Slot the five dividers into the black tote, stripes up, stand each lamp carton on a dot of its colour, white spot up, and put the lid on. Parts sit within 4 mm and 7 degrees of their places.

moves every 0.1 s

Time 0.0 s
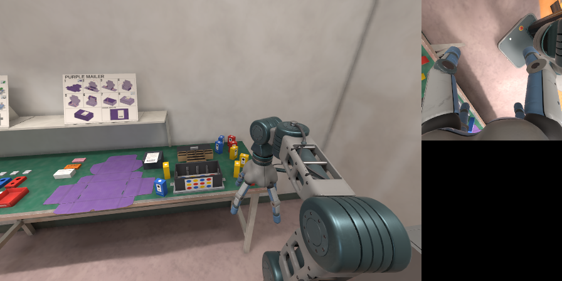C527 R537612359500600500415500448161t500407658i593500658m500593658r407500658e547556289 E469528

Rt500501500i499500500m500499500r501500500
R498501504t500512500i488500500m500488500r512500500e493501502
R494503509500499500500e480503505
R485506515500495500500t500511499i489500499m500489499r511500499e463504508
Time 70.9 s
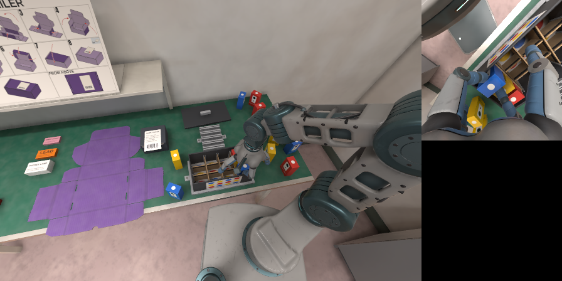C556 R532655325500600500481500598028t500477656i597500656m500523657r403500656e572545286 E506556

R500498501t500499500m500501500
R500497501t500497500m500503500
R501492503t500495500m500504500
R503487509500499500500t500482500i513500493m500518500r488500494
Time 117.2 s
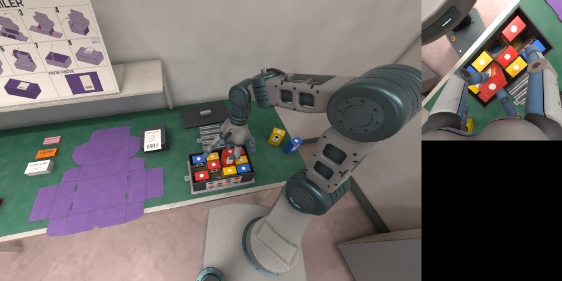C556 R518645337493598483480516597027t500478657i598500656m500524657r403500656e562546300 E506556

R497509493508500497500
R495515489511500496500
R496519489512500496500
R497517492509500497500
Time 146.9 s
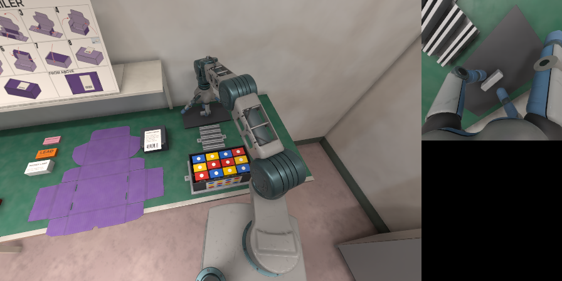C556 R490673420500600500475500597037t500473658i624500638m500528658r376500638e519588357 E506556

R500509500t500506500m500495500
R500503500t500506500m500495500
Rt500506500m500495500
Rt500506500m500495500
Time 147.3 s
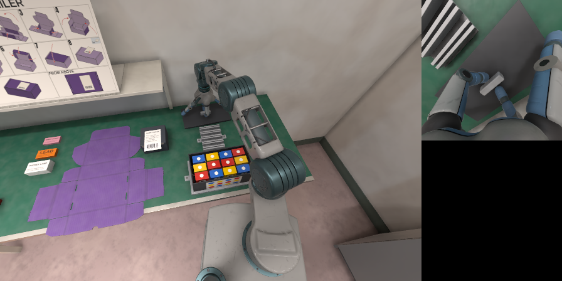C556 R490676420500600500475500597024t500480658i624500638m500522658r376500638e518590357 E506556

Rt500506500m500495500
Rt500506500m500495500
Rt500501500m500495500
Rm500497500
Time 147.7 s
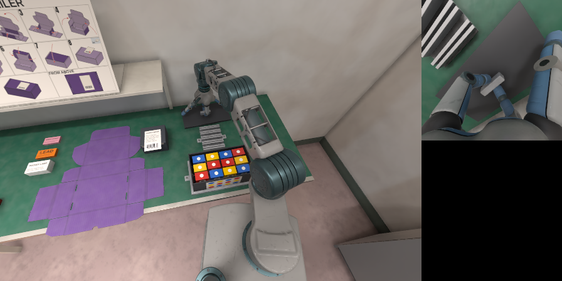C556 R490676420500600500475500597014t500485658i624500638m500518658r376500638e518589357 E506556

R500498500t500507496i499500501m500491495r501500501
R500495500t500514493i496500503m500483490r504500503
R500489500t500518490i493500506m500477486r507500506
R501481499i493500506r507500506
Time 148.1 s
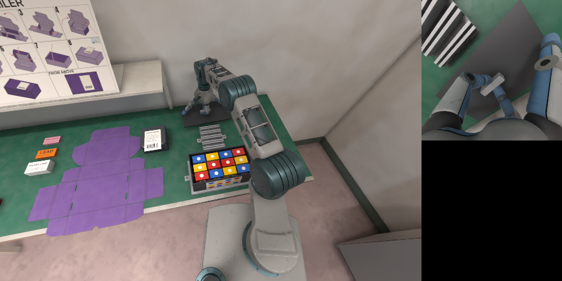C556 R490673420500600500475500597010t500487657i619500642m500516657r381500643e518588357 E506556

R501473497i493500505m500477486r507500505
R502466493i493500505r507500505
R503462484t500515492i493500505r507500505
R506461470499501500500i493500505r507500505
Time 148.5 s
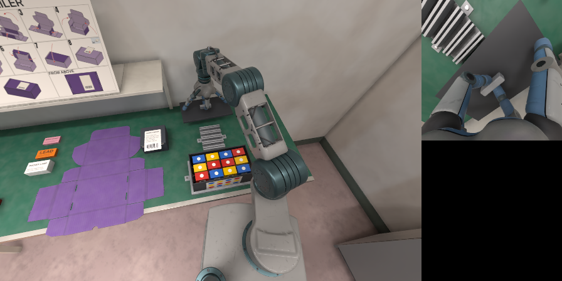C556 R491658415500600501476499597010t500487657i611500649m500516657r389500649e521579352 E507556

R510466456i493500505r507500505e522458467
R512474446500501500500i494500504r506500504e526459460
R513482440
R513488437499501500500i499500500r500500499
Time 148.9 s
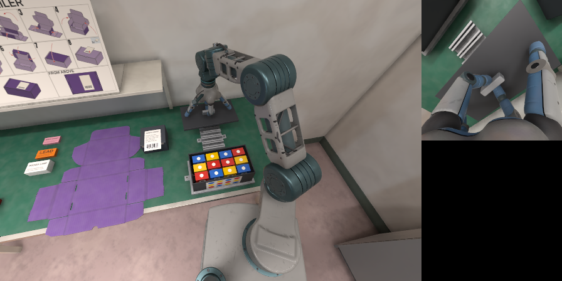C556 R496648392500600501477499597010t500487657i604500653m500516657r396500653e531561336 E506556

R513493436498502500500
R513497436i499500500r501500500
R513499436i496500502r506500503
R513499437499501500500
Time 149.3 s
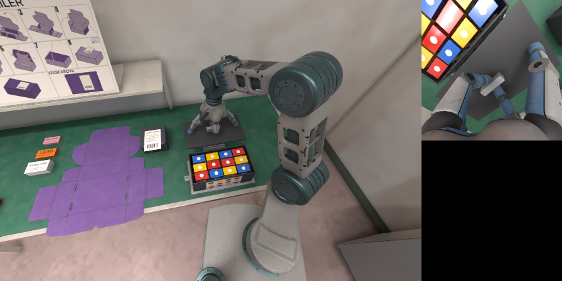C556 R501647365500600501479499598010t500487657i602500654m500516657r398500654e542550317 E506556

R513500440i495500502r506500503
R511500445
R510500452498501499500
R508500459
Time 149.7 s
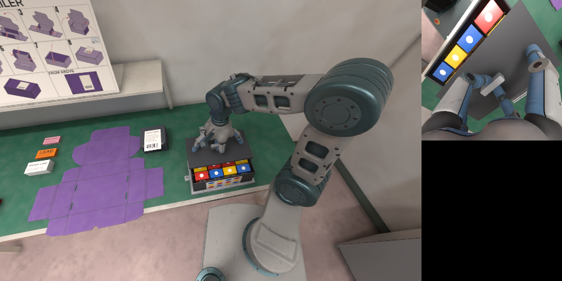C556 R506647343500600501480499598010t500487657i598500655m500516657r402500656e552545303 E506556

R507500466
R505500472
R504500479
R503500487
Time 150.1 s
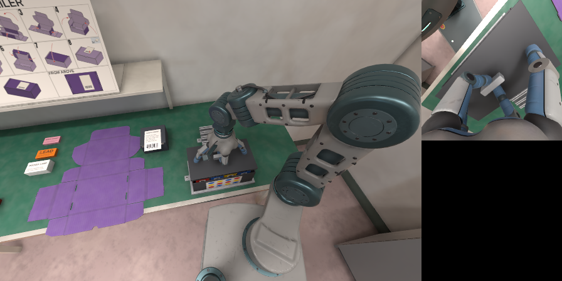C556 R508647332500600500480500598010t500487657i598500655m500516657r402500656e558544297 E506556

R501499493
R500499497
hold
hold
hold
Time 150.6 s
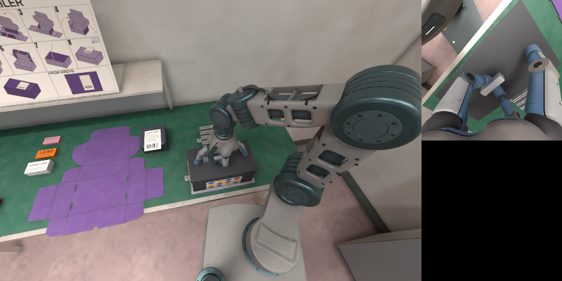C556 R508647331500600500480500598010t500487657i598500655m500516657r402500656e559544297 E506556

R500502499501500500500
R500504498502500500500
R500506498
R500507499
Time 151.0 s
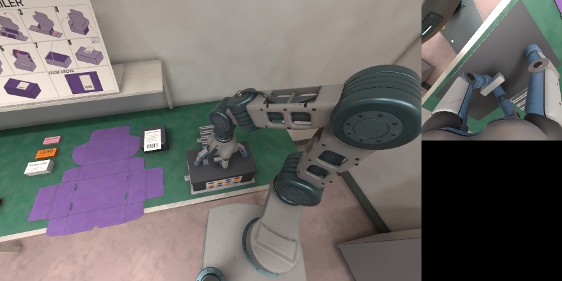C556 R508649331500600501480499598010t500487657i598500655m500516657r402500656e559544297 E506556

R500508500i499500501m500476485
R500508500
R501508500
R500507500
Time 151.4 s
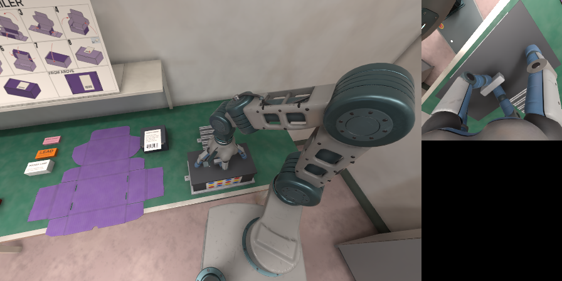C556 R509653331500600501480499598010t500487657i597500656m500516657r402500656e557544298 E506556

R500505500
R500503500
hold
R500500500
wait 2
Rt500507496m500487493
R500499500t500499500m500499500
Rt500498500m500502500
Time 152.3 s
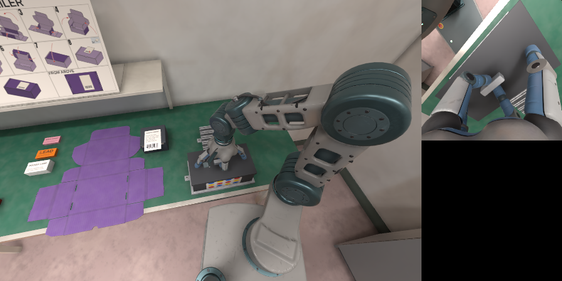C556 R508654331500600501480499598012t500486657i597500656m500517657r402500656e556544298 E506556

R500499500t500496500m500504500
R500498500t500489500i508500496m500510500r492500496
R500496500t500483500i515500491m500516500r485500491
R500491500t500488500i520500487m500511500r485500491
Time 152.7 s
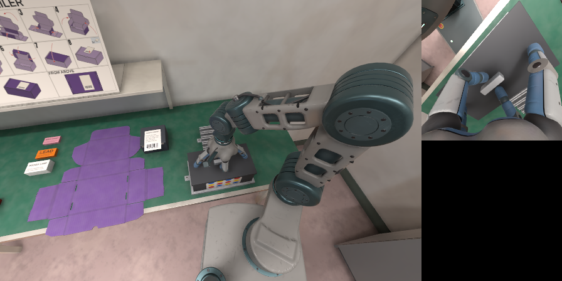C556 R508653331500600501480499598033t500474657i604500653m500526658r396500652e557544298 E506556

R500483500i514500490m500505500r486500490
R500472500i512500491r489500492
R500464500r491500493
R500463500i506500496r494500495
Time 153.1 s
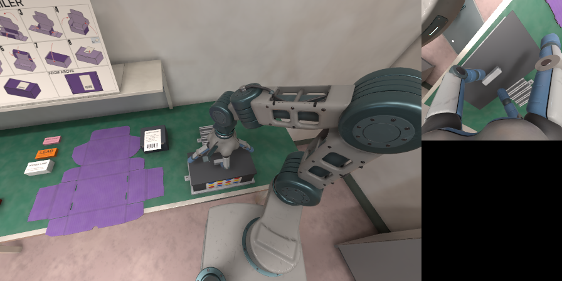C556 R508642331500600502480498598044t500469657i620500641m500531658r381500642e562544294 E506556

R500466500r496500496
R500475500i502500498r497500498
R500484500
R500492500
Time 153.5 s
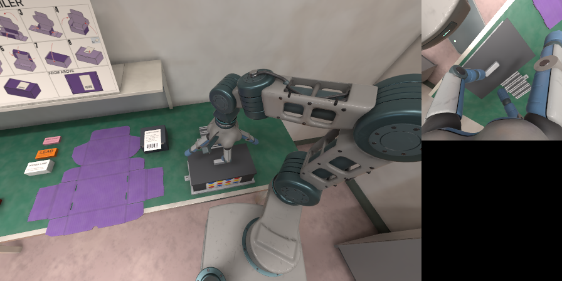C556 R508630331500600502480498598044t500469657i624500638m500531658r376500638e566545292 E506556

hold
hold
hold
hold
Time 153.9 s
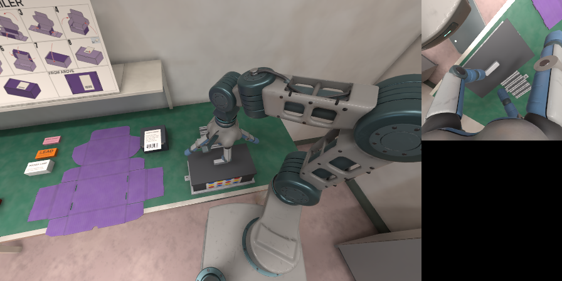C556 R508630331500600501480499598044t500469657i624500638m500531658r376500638e566545292 E506556

hold
hold
hold
hold
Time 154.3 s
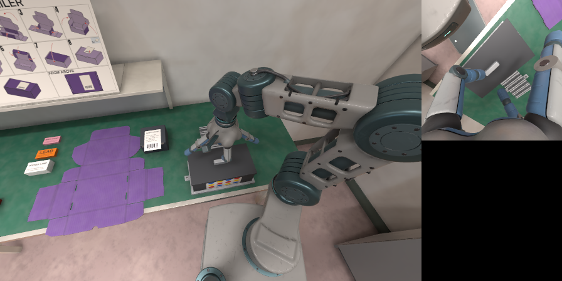C556 R508630331500600501480499598044t500469657i624500638m500531658r376500638e566545292 E506556

done
